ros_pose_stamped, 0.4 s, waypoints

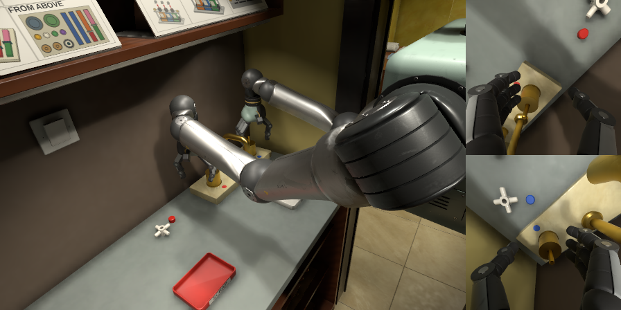R 689 -174 118, 4 0 -100, 49 87 2, 79, tips 0 -52 145, 23 46 147, 0 46 147, -23 46 147. L 679 118 118, -1 -3 -100, 78 63 -3, 79, tips 0 51 145, 23 -46 147, 0 -46 147, -23 -46 147. Base. Camera -14 564 664, 64 -57 -51, -70 -71 -9
right_pose: {position: {x: 0.6889, y: -0.1742, z: 0.1181}, orientation: {x: 0.251, y: 0.968, z: 0.005, w: 0.017}}
right_gripper: {position: 0.0795}
right_thumb: {thumb_x: 0.0000, thumb_y: -0.0516, thumb_z: 0.1454}
right_index: {index_x: 0.0230, index_y: 0.0458, index_z: 0.1468}
right_middle: {middle_x: 0.0000, middle_y: 0.0456, middle_z: 0.1467}
right_ring: {ring_x: -0.0230, ring_y: 0.0455, ring_z: 0.1465}
left_pose: {position: {x: 0.6788, y: 0.1177, z: 0.1181}, orientation: {x: 0.430, y: 0.903, z: -0.016, w: 0.002}}
left_gripper: {position: 0.0792}
left_thumb: {thumb_x: 0.0000, thumb_y: 0.0512, thumb_z: 0.1453}
left_index: {index_x: 0.0230, index_y: -0.0455, index_z: 0.1467}
left_middle: {middle_x: 0.0000, middle_y: -0.0457, middle_z: 0.1466}
left_ring: {ring_x: -0.0230, ring_y: -0.0460, ring_z: 0.1467}
base: {forward: 0.0000, left: 0.0000, turn_left: 0.000}

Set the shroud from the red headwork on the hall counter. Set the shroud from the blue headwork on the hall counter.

right_pose: {position: {x: 0.7273, y: -0.1808, z: 0.1073}, orientation: {x: 0.435, y: 0.900, z: -0.009, w: 0.005}}
right_gripper: {position: 0.0749}
right_thumb: {thumb_x: 0.0000, thumb_y: -0.0474, thumb_z: 0.1453}
right_index: {index_x: 0.0230, index_y: 0.0440, index_z: 0.1468}
right_middle: {middle_x: 0.0000, middle_y: 0.0442, middle_z: 0.1467}
right_ring: {ring_x: -0.0230, ring_y: 0.0441, ring_z: 0.1465}
left_pose: {position: {x: 0.6945, y: 0.0485, z: 0.1086}, orientation: {x: 0.437, y: 0.900, z: -0.007, w: -0.005}}
left_gripper: {position: 0.0738}
left_thumb: {thumb_x: 0.0000, thumb_y: 0.0464, thumb_z: 0.1454}
left_index: {index_x: 0.0230, index_y: -0.0441, index_z: 0.1467}
left_middle: {middle_x: 0.0000, middle_y: -0.0441, middle_z: 0.1466}
left_ring: {ring_x: -0.0230, ring_y: -0.0444, ring_z: 0.1467}
base: {forward: 0.0000, left: 0.0001, turn_left: 0.000}
